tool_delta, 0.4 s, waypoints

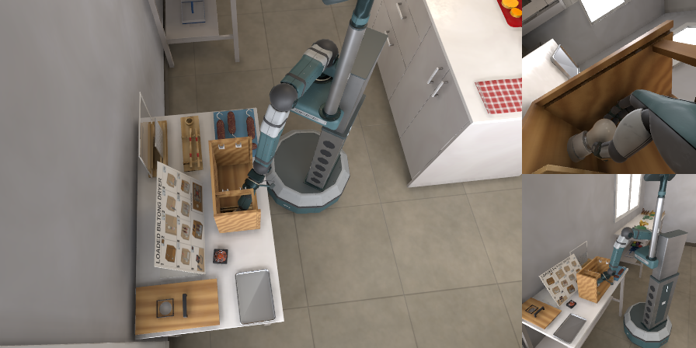R -83 1568 493, -42 84 -35, -26 -48 -84, 41, tips 16 19 124, 21 75 126, 4 76 125. Base. Camera 2426, 1 92 40, 100 -1 0

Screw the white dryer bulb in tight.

R502499502475458462504t499498501i500502500m501500501 B500500500
